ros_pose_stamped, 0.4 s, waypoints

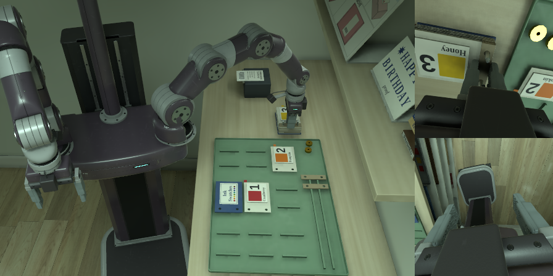R 326 -123 309, 0 0 -100, 0 -100 0, 94. L -99 640 49, 0 -1 -100, 98 -21 0, 19. Base. Camera 1040 132 1122, -72 12 -69, 18 98 -3
right_pose: {position: {x: 0.3258, y: -0.1233, z: 0.3088}, orientation: {x: 1.000, y: 0.000, z: 0.000, w: 0.000}}
right_gripper: {position: 0.0940}
left_pose: {position: {x: -0.0987, y: 0.6400, z: 0.0487}, orientation: {x: 0.779, y: 0.627, z: -0.003, w: 0.002}}
left_gripper: {position: 0.0192}
base: {forward: 0.0000, left: 0.0000, turn_left: 0.000}

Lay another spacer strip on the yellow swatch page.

right_pose: {position: {x: 0.3257, y: -0.1230, z: 0.3088}, orientation: {x: 1.000, y: 0.000, z: -0.001, w: 0.001}}
left_pose: {position: {x: -0.0983, y: 0.6401, z: 0.0476}, orientation: {x: 0.779, y: 0.627, z: -0.002, w: 0.002}}
left_gripper: {position: 0.0342}
base: {forward: -0.0003, left: 0.0000, turn_left: 0.000}
